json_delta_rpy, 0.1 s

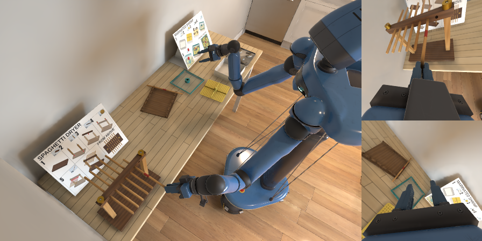R 611 -269 318, 81 -8 -57, 40 -63 66, 44. L 571 577 267, 81 8 -58, -28 -82 -50, 9. Base. Camera 468 904 1234, 12 -58 -81, -97 -25 4

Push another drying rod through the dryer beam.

{"left": {"position": {"x": 12.5, "y": -4.5, "z": -0.2}, "grip": 0.00}}
